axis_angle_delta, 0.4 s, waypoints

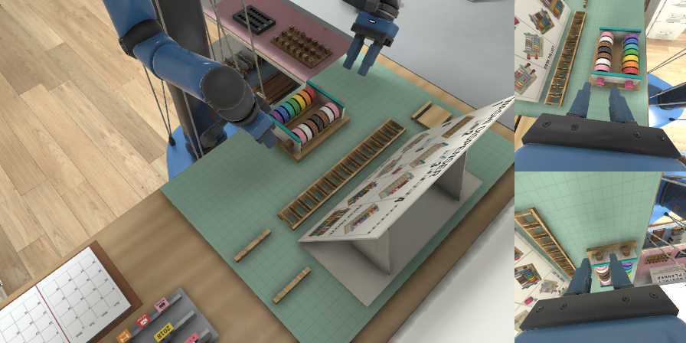R 431 -144 135, 0 38 -92, -100 0 0, 35. L 431 167 136, 12 -70 -71, -99 0 -17, 36. Base. Camera 856 -507 832, -44 34 -83, 67 74 -5

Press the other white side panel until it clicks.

right position: 0.0 -0.2 0.0; rotation: -0.92 0.36 0.17 0.9
left position: 0.4 0.9 0.3; rotation: 0.90 -0.43 0.09 6.0
base: 0.0 0.0 0.0
